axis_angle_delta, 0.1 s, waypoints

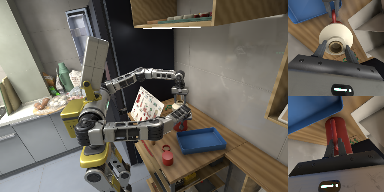R 579 89 962, 12 60 -79, -98 19 0, 14. L 596 176 1060, 0 0 -100, -86 51 0, 57. Base. Camera 303 -751 1630, 3 89 -46, 99 -9 -12

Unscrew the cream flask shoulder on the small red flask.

right position: 0.0 0.0 0.0; rotation: -0.06 -0.99 0.10 0.4; gripper: 0.1
left position: 0.0 0.0 0.0; rotation: 0.00 0.00 1.00 15.2; gripper: 4.7
base: 0.0 0.0 0.0
